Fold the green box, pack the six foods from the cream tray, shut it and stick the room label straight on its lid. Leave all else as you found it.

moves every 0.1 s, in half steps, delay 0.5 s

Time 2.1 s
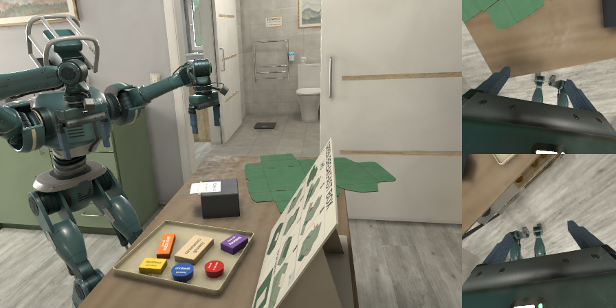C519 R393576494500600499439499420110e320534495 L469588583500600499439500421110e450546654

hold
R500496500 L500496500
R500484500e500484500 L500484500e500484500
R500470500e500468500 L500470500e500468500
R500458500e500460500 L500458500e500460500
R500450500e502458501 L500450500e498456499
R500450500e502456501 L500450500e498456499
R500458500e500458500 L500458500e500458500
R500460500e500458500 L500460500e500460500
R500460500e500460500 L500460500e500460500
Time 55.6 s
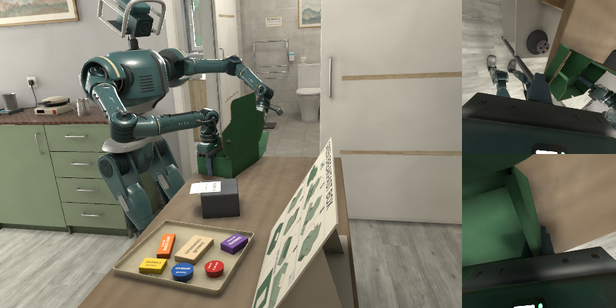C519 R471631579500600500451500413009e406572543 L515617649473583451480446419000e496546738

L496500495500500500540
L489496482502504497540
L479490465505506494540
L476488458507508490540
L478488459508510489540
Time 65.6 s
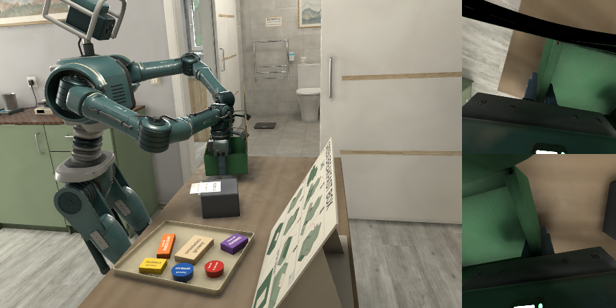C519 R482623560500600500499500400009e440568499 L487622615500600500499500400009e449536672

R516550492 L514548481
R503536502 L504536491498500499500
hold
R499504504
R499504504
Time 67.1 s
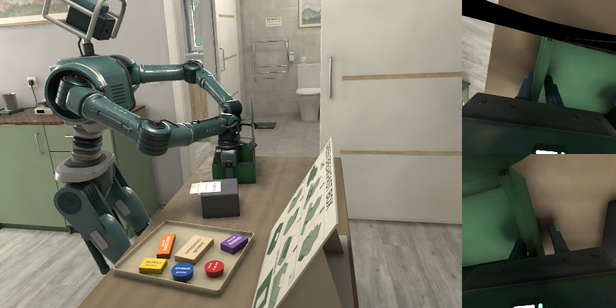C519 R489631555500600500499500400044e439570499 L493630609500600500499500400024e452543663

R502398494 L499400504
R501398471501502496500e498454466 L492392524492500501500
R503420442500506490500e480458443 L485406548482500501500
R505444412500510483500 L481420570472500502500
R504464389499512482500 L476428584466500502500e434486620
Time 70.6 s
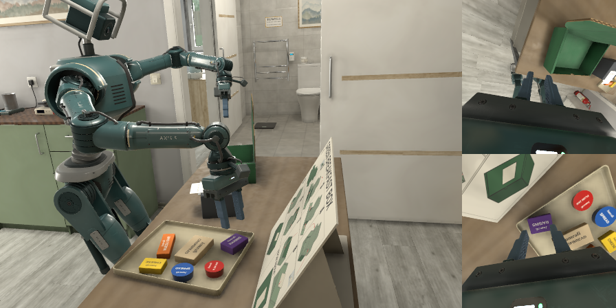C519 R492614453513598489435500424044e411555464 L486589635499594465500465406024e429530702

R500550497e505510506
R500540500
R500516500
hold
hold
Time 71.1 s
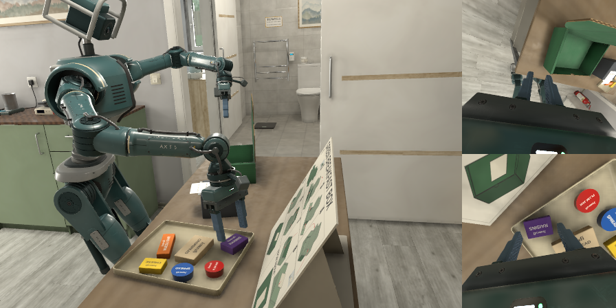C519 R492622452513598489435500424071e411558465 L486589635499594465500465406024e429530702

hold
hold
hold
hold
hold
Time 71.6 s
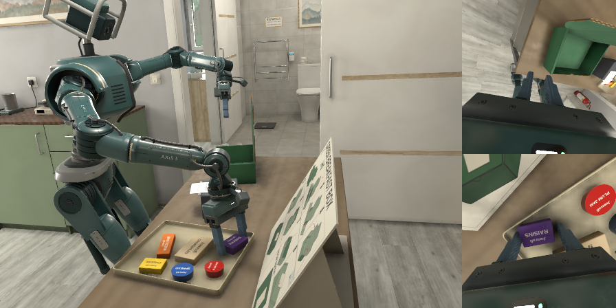C519 R492630451513598489435500424071e412560466 L486589635499594465500465406024e429530702

R501500498500500500479
R502500501
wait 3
R502454501
R503410510500498500500
R503404537500490500500
R505424571500482500500
R508440600500476500500 L500500500
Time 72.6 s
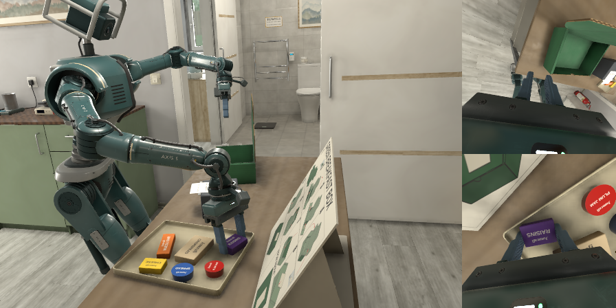C519 R492630451513598489435500424059e412560466 L486589635499594465500465406024e429530702

R508452620502472501500
R510466629502472501500e525496513
R510478631502472501500e533498519
R509490633502472501500e544504528
R509496633500474500500
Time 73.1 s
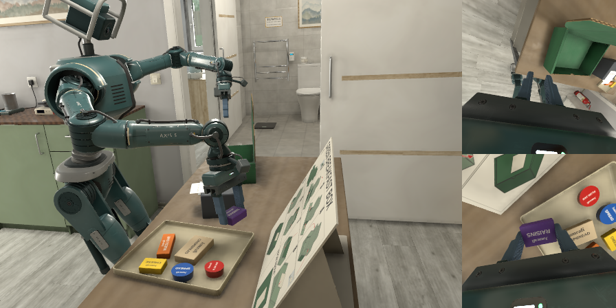C519 R492611460515598489440500420059e410554464 L486589635499594465500465406024e429530702

R509498633500474500500
R511498634500474500500
R511502634500478500500
R509504633500480500500
R509506633502482501500e557506571
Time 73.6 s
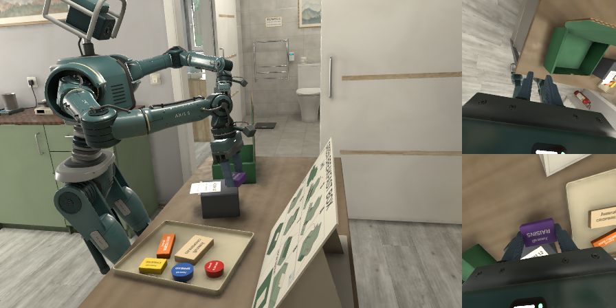C519 R495603499517598494466500406059e420555470 L486589635499594465500465406024e429530702

R509506633503484500500e555504580
R509506633501486498500e551506587
R509514626501488498500e544508589
R510538594500490500500
R512566558
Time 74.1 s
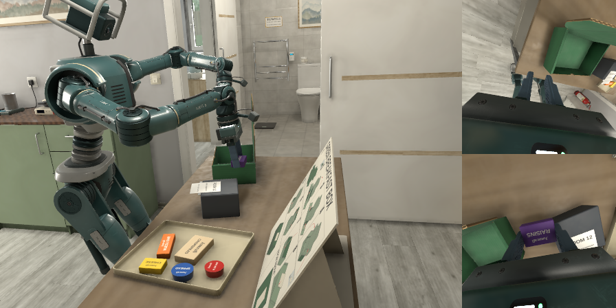C519 R498603532517598497485499401059e434558483 L486589635499594465500465406024e429530702

R511590525501498498500
R511600505
R507580498
R504552495
R500524497
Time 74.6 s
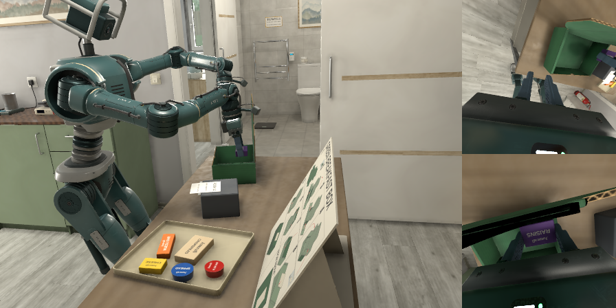C519 R501610568517599499499500400059e447562509 L486589635499594465500465406024e429530702

hold
R501500498
hold
R500500500500500500511
hold
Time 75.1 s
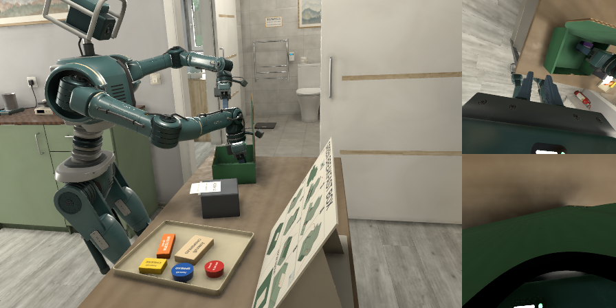C519 R503629570518598500499500400059e445570512 L486589635499594465500465406024e429530702

R500498500
hold
hold
R498496499
R496482499
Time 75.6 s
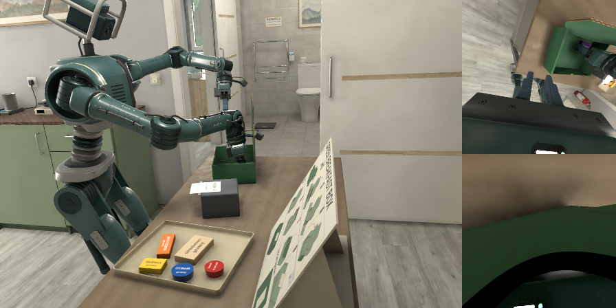C519 R503630569518598500499500400060e445570512 L486589635499594465500465406024e429530702

R487440501e507468483
R480402497
R474400478500496500500
R472418454500492503500
R474448421500488503500
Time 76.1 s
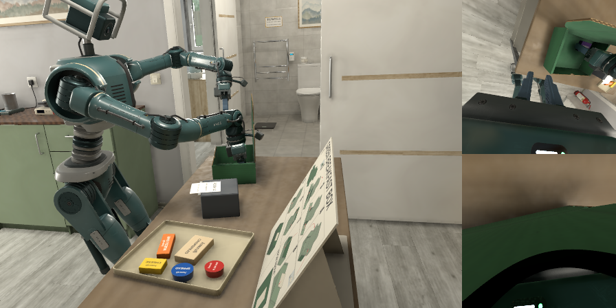C519 R502629569518598500499500400070e445570512 L486589635499594465500465406024e429530702

R471476394500484500500
R469488380500482500500
R470488379500480503500
R470490382500478503500e430480416
R472492383500476500500e424476422
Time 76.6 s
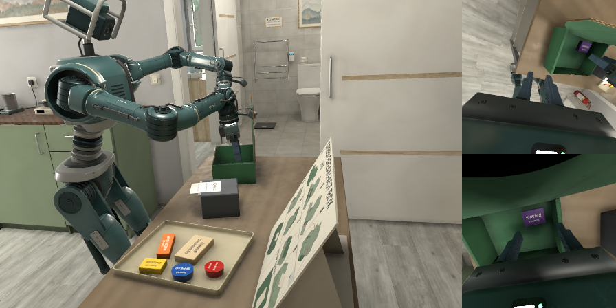C519 R496607563518598501503501400070e443560498 L486589635499594465500465406024e429530702

R470496382500472500500e419478431
R470498382500468500500e419478441
R470500382500466500500
R470502382500466500500
R470502382500464500500
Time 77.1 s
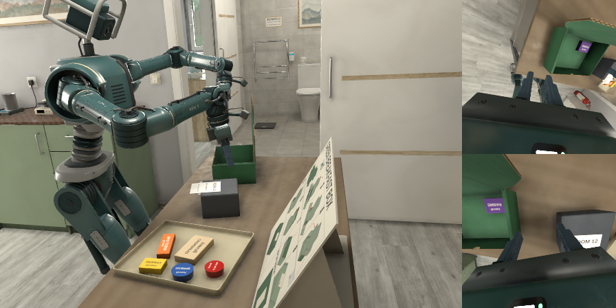C519 R489603533517598504520501402070e428557477 L486589635499594465500465406024e429530702

R470506382500464500500
R472514383500462500500
R472522385500460500500
R473530388500460500500
R473536388500458500500
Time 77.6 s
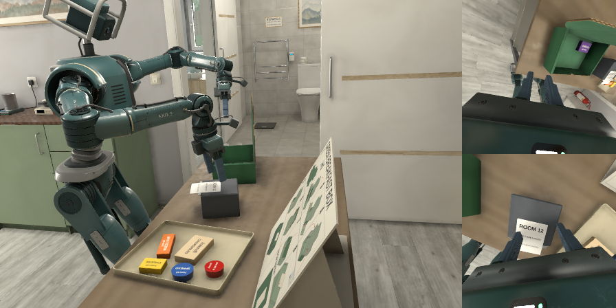C519 R479603497516598510551500414070e401550459 L486589635499594465500465406024e429530702

R471540387500456500500
R472538395500460500500
R483524438498476499500
R494508481
R500500500497498500500
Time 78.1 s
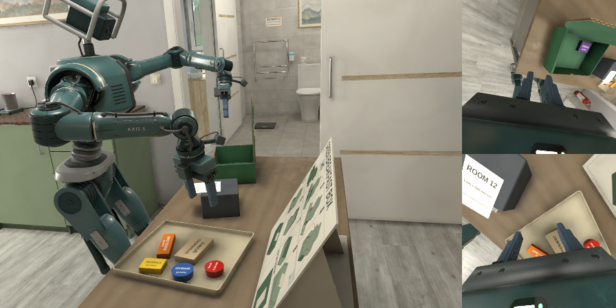C519 R472607468512598514576500435070e392548456 L486589635499594465500465406024e429530702

hold
R503506500500498500500
R502536494500496500500
R500566493500494500500
R499570494e518516506
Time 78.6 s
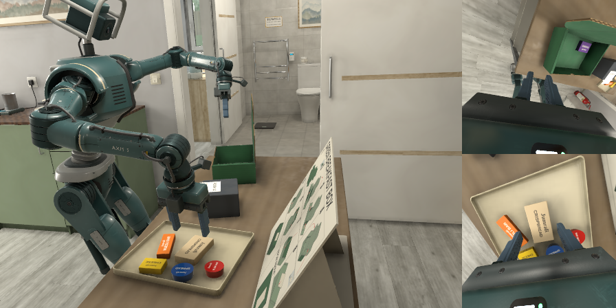C519 R467615447507598516591500458070e391549456 L486589635499594465500465406024e429530702

R500554497
R501526498
R500508500
hold
hold
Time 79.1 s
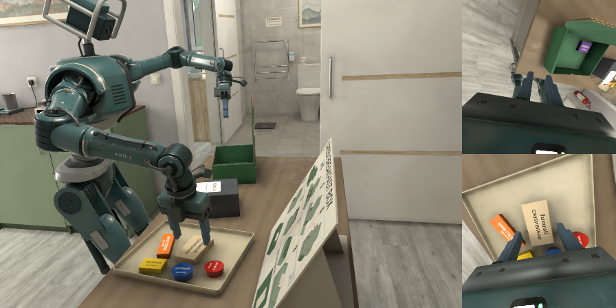C519 R467623446506598517592501461070e394552457 L486589635499594465500465406024e429530702

R500500500500498500475
hold
R500500500500500500500
hold
hold
hold
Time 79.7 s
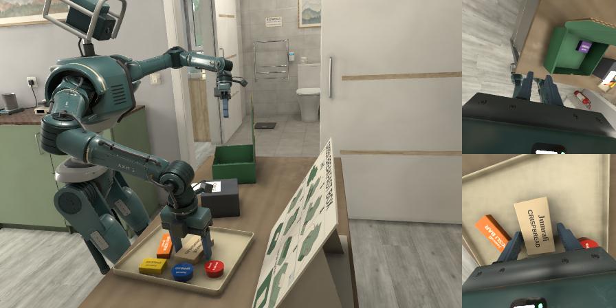C519 R467630446506598516592500462070e395553458 L486589635499594465500465406024e429530702

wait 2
R500454503
R503410510500504500500
R506406536500514500500
R512428571500522500500
R518446600499532502500
R521458617500540503500
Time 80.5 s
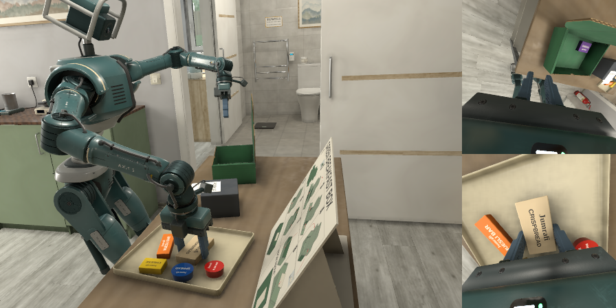C519 R467630446506598517593500462053e396553458 L486589635499594465500465406024e429530702

R521466624502540501500
R521474627500540500500
R520484629500540500500e543508512
R521492630502538501500
R521496630500536500500
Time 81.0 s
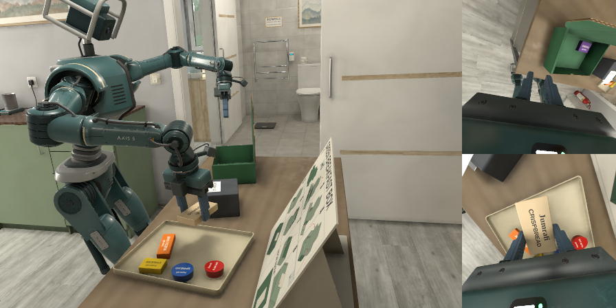C519 R470608464510599514583500444053e391547456 L486589635499594465500465406024e429530702

R521498630500536500500
R521498630500536500500
R521500630500534500500
R521502630501530498500e589516565
R521504630501526498500
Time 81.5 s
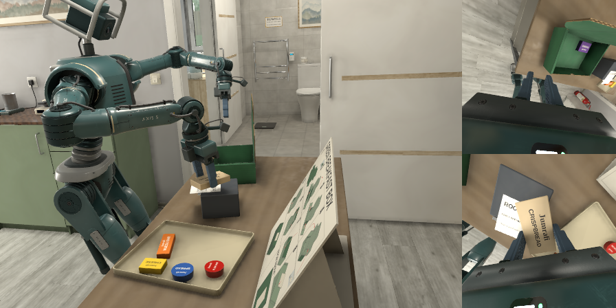C519 R476603499514599510557500418053e404551460 L486589635499594465500465406024e429530702

R521504630500522500500
R521504630500520500500
R521504630500520500500
R520506631501520498500
R520506631501520498500
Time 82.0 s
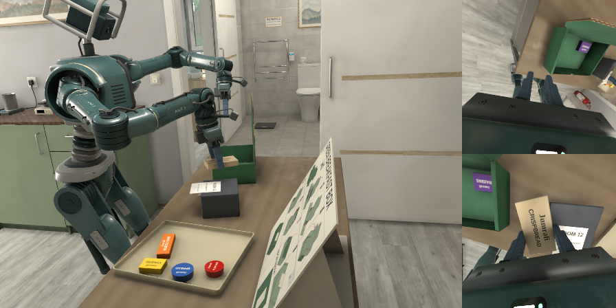C519 R481603532517598505531500405053e423556473 L486589635499594465500465406024e429530702

R521510624501520498500e540498618
R520534591501514498500
R517564555501508498500
R513592522
R512600504
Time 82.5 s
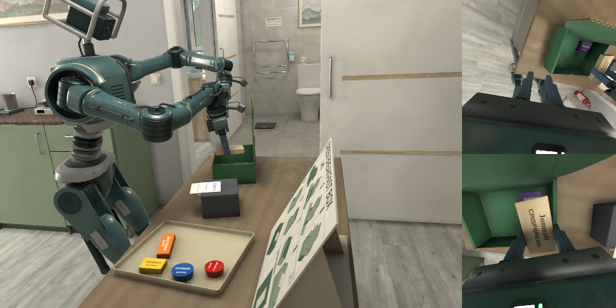C519 R487604568517598502511500401053e444561501 L486589635499594465500465406024e429530702

R507580498
R504552498
R501524498
R500508497
hold
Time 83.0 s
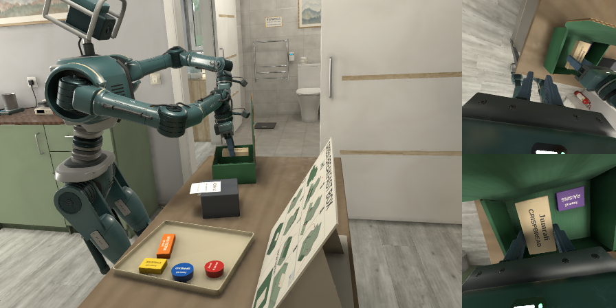C519 R492617590517598500499500400053e448566523 L486589635499594465500465406024e429530702

hold
R500500500499502502511
hold
hold
hold
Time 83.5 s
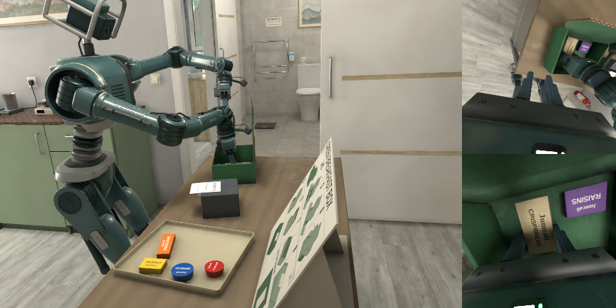C519 R493630590518598501500501400053e446572525 L486589635499594465500465406024e429530702

R498496499
R498492499
R496460499e509478492
R489410502e515458486
R483392485500498500500e511454471
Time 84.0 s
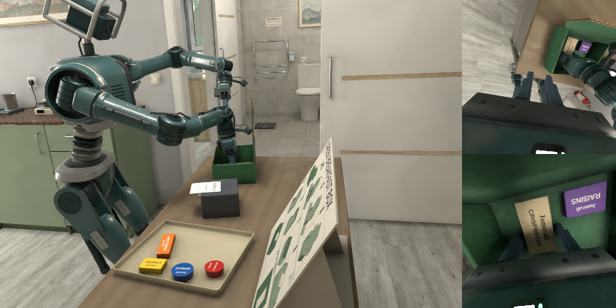C519 R493630590517598500499500400064e447572525 L486589635499594465500465406024e429530702

R482412454e502464447
R480442419500496500500
R480470389500494500500
R480486371499492502500
R479492366499492502500
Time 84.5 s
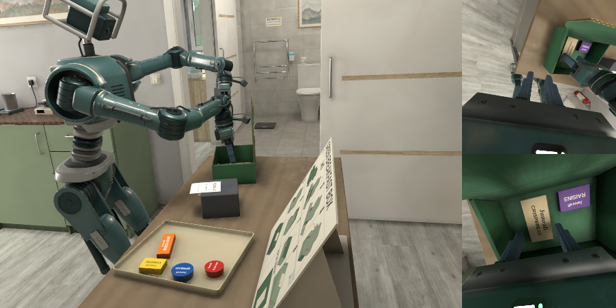C519 R491614589518598501500501400064e449564521 L486589635499594465500465406024e429530702

R478494367500494503500e436484388
R478494367500494503500
R479492366500492500500
R478494367500492500500
R478496367499490502500
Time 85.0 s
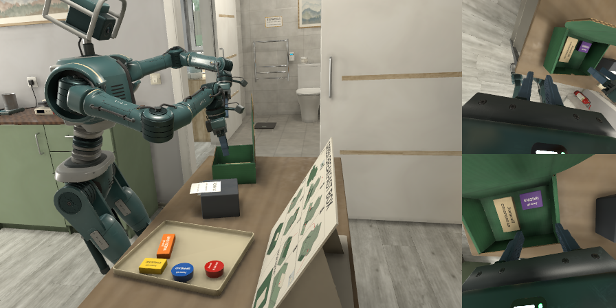C519 R486605563518598501505500400064e443561500 L486589635499594465500465406024e429530702

R478500367499488502500
R479502370500488500500
R479502370500488500500
R480502369500488500500
R480504369500488500500
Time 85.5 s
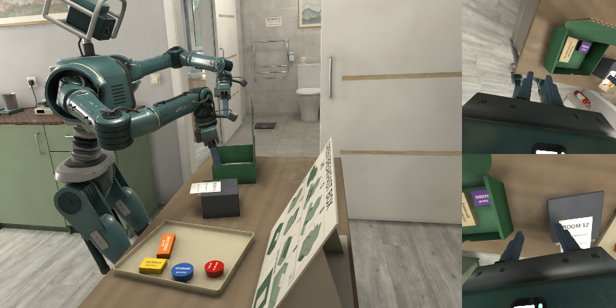C519 R480603526518598503512501401064e422557472 L486589635499594465500465406024e429530702

R479510370500486500500
R477516372500486500500
R477522372500486500500
R480526371500484500500
R480526371500484500500
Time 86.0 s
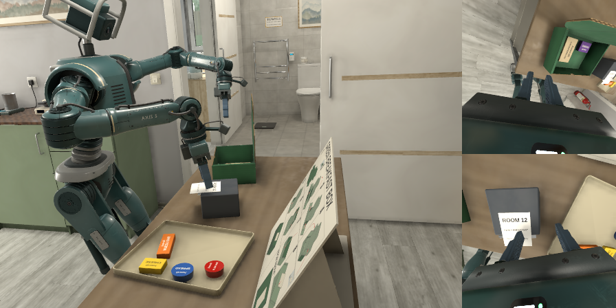C519 R474603489517598505524500403064e398550458 L486589635499594465500465406024e429530702

R479526373498484499500
R479526376498484499500
R481526377498484499500e534514505
R485522402498486499500
R494510454
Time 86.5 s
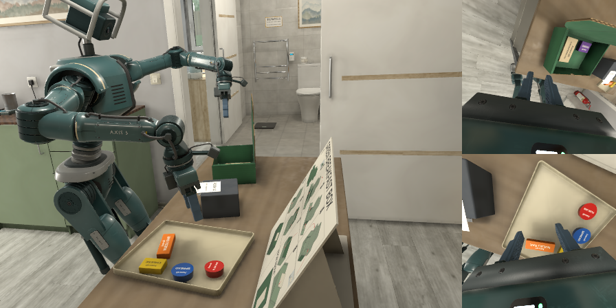C519 R468609453516598508537501407064e385545455 L486589635499594465500465406024e429530702

R499502492
hold
R502500501
R500518503
R498550509
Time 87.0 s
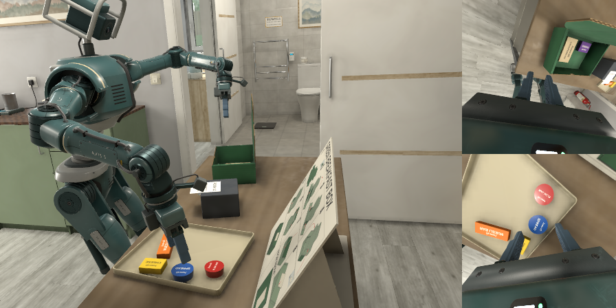C519 R463615422516598510549501413064e391548456 L486589635499594465500465406024e429530702

R497570510
R498564506
R499544502
R499524502
R499522502502500504500
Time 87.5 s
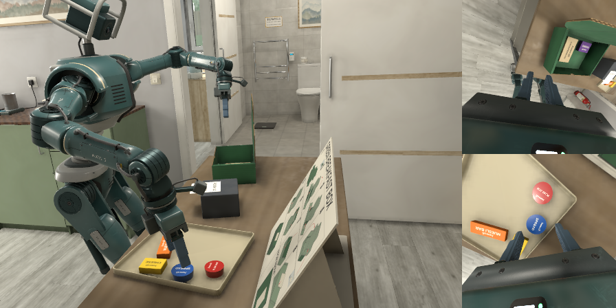C519 R463620423516598509549500413064e392550457 L486589635499594465500465406024e429530702

R499522502
hold
R499512502505498504503
R499496502505494504500
R500486500505480504500
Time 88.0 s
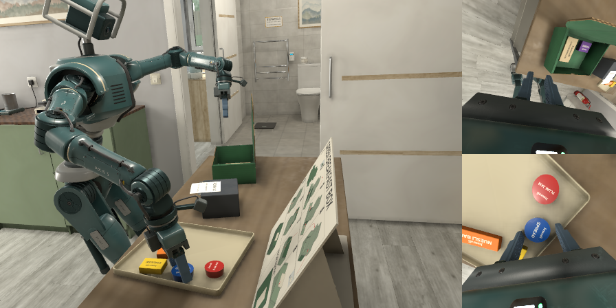C519 R463627424517598507549498413064e393552457 L485589635499594465499465406024e429530702

R502488501503460502500
R502494501502448501500
R502502501502444501500
R500512500500456500500
R500522500500478500500
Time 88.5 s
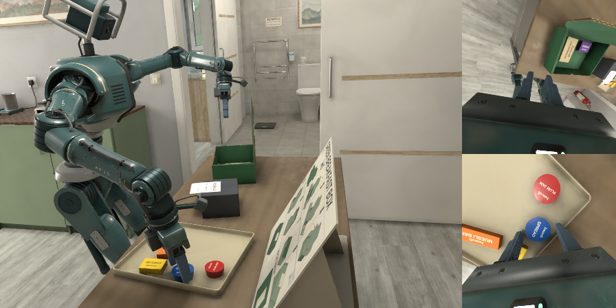C519 R463626424516598508552499415066e392552457 L486589635499594465500465406024e429530702

R498524499500494500500
hold
hold
hold
R501500498500500500475
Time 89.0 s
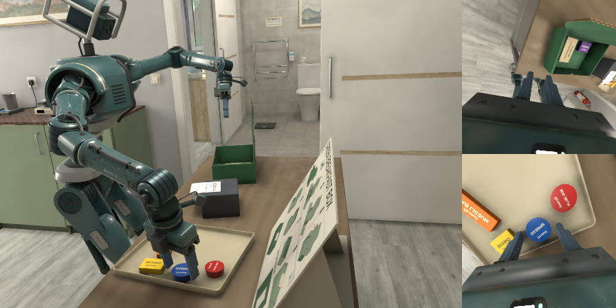C519 R463627424510598515583500444066e399555459 L486589635499594465500465406024e429530702

hold
hold
hold
hold
hold
hold
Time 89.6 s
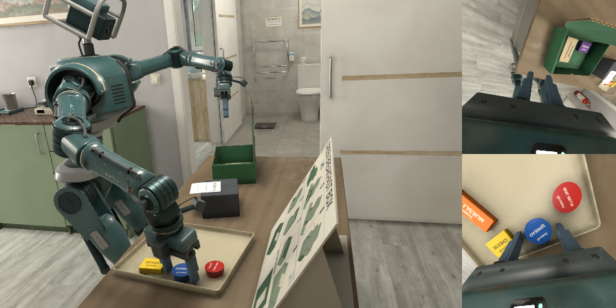C519 R463630424509598515584500445061e401557460 L486589635499594465500465406024e429530702

R500500500500500500490
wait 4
R500454503
R503410510500502500500
R504412538500512500500
R508438573500520500500
R514458602502526501500
R517470622502532501500
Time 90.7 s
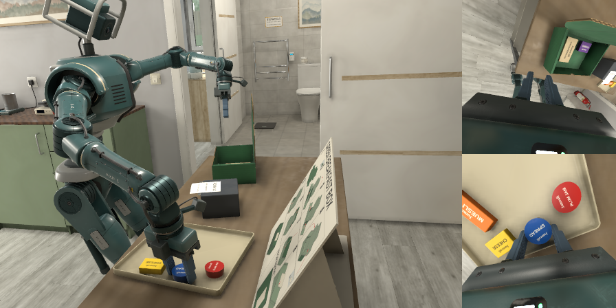C519 R463630424509598515584500445048e401557460 L486589635499594465500465406024e429530702

R519476630502534501500
R519478630502534501500
R519480630500534500500
R517480632500534500500e523504502
R517484632502532501500e535508506
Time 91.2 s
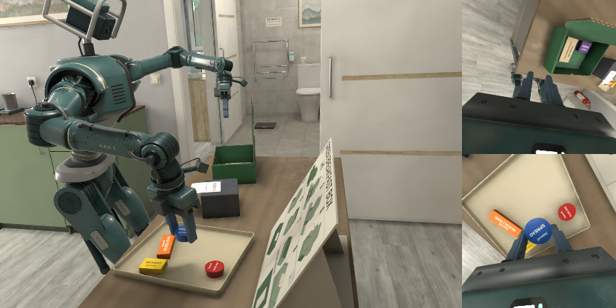C519 R465610438512599513575500434048e389547456 L486589635499594465500465406024e429530702

R519490630502528501500e555516513
R519496630500528500500e567520520
R520498631500528500500
R519500630500526500500
R519500630500524500500
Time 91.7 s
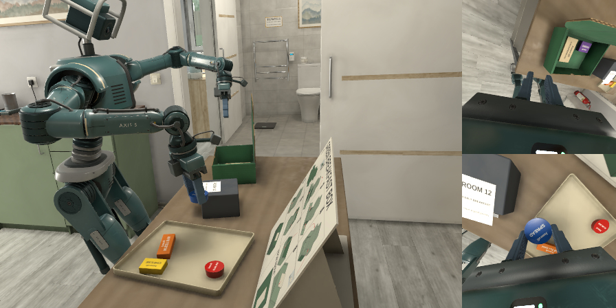C519 R470604478516598508547499412048e391547456 L486589635499594465500465406024e429530702

R519500630500524500500
R517502632501522498500
R519504630501518498500
R519506630500514500500e585518590
R519510630500514500500e579512598
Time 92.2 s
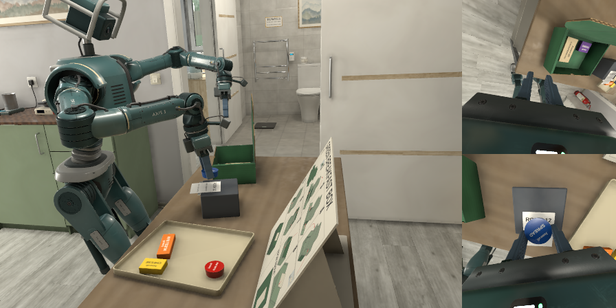C519 R476603514517598504524500403048e412554465 L486589635499594465500465406024e429530702

R518514625500512500500
R516538593501510498500
R514566555501506498500
R513590522
R511600505
